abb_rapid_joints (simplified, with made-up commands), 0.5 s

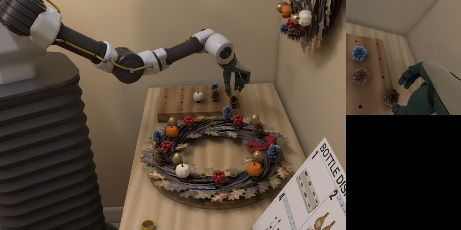R joints 47 1 53 14 -65 -22, 673 -198 73, 0 0 -100, 94 34 0, 38, tips 15 20 124, 24 74 125, 6 73 125, -10 40 66, -22 39 60. Torso joints 416. Base. Camera -130 -1324 721, 39 79 -47, 88 -47 -6
MoveAbsJ [47.0,0.5,53.1,13.6,-65.1,-22.3], v10, fine, tool0;
g_MoveTo 38.4;
Set_thumb [15.4,20.0,124.5];
Set_index [23.9,73.5,125.5];
Set_middle [6.3,73.4,125.2];
Set_ring [-9.5,40.1,65.5];
Set_little [-21.6,39.3,59.6];
Set_torso [415.6];
Set_base [0.0,0.0,0.0];

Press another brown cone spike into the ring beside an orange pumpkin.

MoveAbsJ [47.2,0.5,45.6,14.6,-58.0,-24.3], v80, fine, tool0;
g_MoveTo 38.6;
Set_thumb [15.4,19.6,124.5];
Set_index [23.9,73.9,125.5];
Set_middle [6.3,74.4,125.2];
Set_ring [-9.5,40.1,65.6];
Set_little [-21.5,39.3,59.7];
Set_base [0.1,0.1,0.0];
